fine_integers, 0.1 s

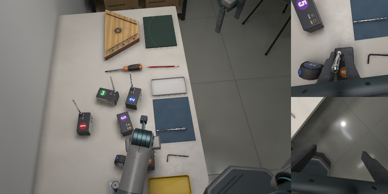R 721 -333 212, 0 0 -100, 0 -100 0, 128. L 542 352 68, 19 -14 -97, -57 -82 1, 22. Camera 228 550 1126, 41 -30 -86, -64 -77 -4
72069,-33345,21229,31402,-11,-35,12800,54154,35178,6818,29067,-9131,3399,2240

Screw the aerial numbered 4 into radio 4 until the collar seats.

72101,-33331,21224,31407,-10,-18,12800,54169,35187,6743,29069,-9120,3356,2241
